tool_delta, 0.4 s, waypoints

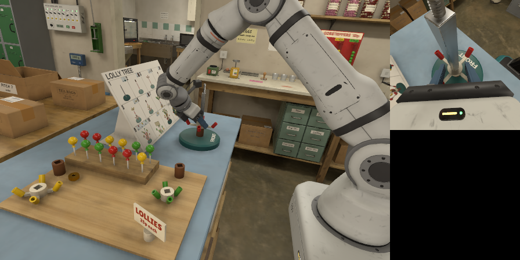R 50 340 811, 56 71 42, 59 2 -81, 48. Base. Camera 421, 3 42 91, 100 -8 0

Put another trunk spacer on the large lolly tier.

R490526409512491480500 B500500500
